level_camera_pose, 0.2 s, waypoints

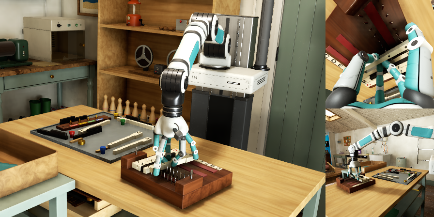R 48 483 1153, 1 100 1, -72 0 69, 11, tips 0 -15 147, 89 -29 145, 7 11 146, -7 11 147, -89 -29 145. Base. Camera 1358, 1 26 96, 100 -5 0
R512621538501600501428500569011t500500500i500500500m500500500r500500500l500500500 B500500500

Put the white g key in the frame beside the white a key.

R512620538501600501428500569010t500500499m500500499r501500499
